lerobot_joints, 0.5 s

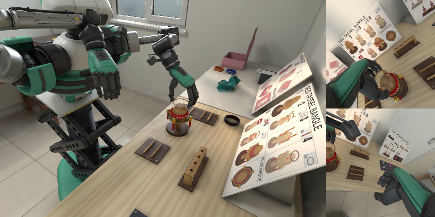R joints 151 45 -98 137 97 -99 111, 373 -109 224, 0 0 -100, 91 -42 0, 23, tips 15 28 125, 21 66 125, 4 66 125, -13 67 122, -28 68 109. L joints 116 46 -90 117 67 -82 72, 532 95 146, 0 0 -100, -100 1 0, 62, tips 15 -10 125, 21 -87 126, 4 -87 125, -13 -81 121, -28 -84 109. Torso joints 158. Base. Camera 765 -470 503, -40 73 -55, 86 51 6
{"right_j1.pos": 150.9, "right_j2.pos": 44.6, "right_j3.pos": -98.1, "right_j4.pos": 136.8, "right_j5.pos": 97.2, "right_j6.pos": -98.7, "right_j7.pos": 111.3, "right_grip.pos": 24, "right_thumb_x.pos": 15.2, "right_thumb_y.pos": 27.7, "right_thumb_z.pos": 124.8, "right_index_x.pos": 20.7, "right_index_y.pos": 66.2, "right_index_z.pos": 125.1, "right_middle_x.pos": 4.3, "right_middle_y.pos": 65.7, "right_middle_z.pos": 125.2, "right_ring_x.pos": -12.5, "right_ring_y.pos": 66.6, "right_ring_z.pos": 121.6, "right_little_x.pos": -28.0, "right_little_y.pos": 68.4, "right_little_z.pos": 109.2, "left_j1.pos": 116.1, "left_j2.pos": 46.3, "left_j3.pos": -90.3, "left_j4.pos": 117.3, "left_j5.pos": 66.6, "left_j6.pos": -81.7, "left_j7.pos": 72.5, "left_grip.pos": 65, "left_thumb_x.pos": 15.1, "left_thumb_y.pos": -9.5, "left_thumb_z.pos": 124.9, "left_index_x.pos": 21.2, "left_index_y.pos": -86.6, "left_index_z.pos": 125.6, "left_middle_x.pos": 3.9, "left_middle_y.pos": -87.1, "left_middle_z.pos": 125.3, "left_ring_x.pos": -12.5, "left_ring_y.pos": -81.5, "left_ring_z.pos": 121.4, "left_little_x.pos": -27.7, "left_little_y.pos": -83.8, "left_little_z.pos": 109.3, "t1.pos": 158.4, "forward.pos": 0.0, "left.pos": 0.0, "turn_left.pos": 0.0}

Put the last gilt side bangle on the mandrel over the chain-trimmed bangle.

{"right_j1.pos": 150.9, "right_j2.pos": 44.6, "right_j3.pos": -98.1, "right_j4.pos": 136.9, "right_j5.pos": 97.2, "right_j6.pos": -98.7, "right_j7.pos": 111.3, "right_grip.pos": 24, "right_thumb_x.pos": 15.2, "right_thumb_y.pos": 27.8, "right_thumb_z.pos": 124.8, "right_index_x.pos": 20.8, "right_index_y.pos": 66.5, "right_index_z.pos": 125.3, "right_middle_x.pos": 4.4, "right_middle_y.pos": 65.8, "right_middle_z.pos": 125.2, "right_ring_x.pos": -12.5, "right_ring_y.pos": 66.7, "right_ring_z.pos": 121.6, "right_little_x.pos": -27.9, "right_little_y.pos": 68.5, "right_little_z.pos": 109.2, "left_j1.pos": 113.0, "left_j2.pos": 46.8, "left_j3.pos": -92.0, "left_j4.pos": 118.8, "left_j5.pos": 62.5, "left_j6.pos": -79.9, "left_j7.pos": 74.5, "left_grip.pos": 49, "left_thumb_x.pos": 15.8, "left_thumb_y.pos": -19.4, "left_thumb_z.pos": 124.6, "left_index_x.pos": 20.4, "left_index_y.pos": -80.5, "left_index_z.pos": 125.6, "left_middle_x.pos": 4.0, "left_middle_y.pos": -83.2, "left_middle_z.pos": 124.9, "left_ring_x.pos": -12.6, "left_ring_y.pos": -81.8, "left_ring_z.pos": 121.3, "left_little_x.pos": -27.7, "left_little_y.pos": -83.8, "left_little_z.pos": 109.3, "t1.pos": 158.4, "forward.pos": 0.0, "left.pos": 0.0, "turn_left.pos": 0.0}
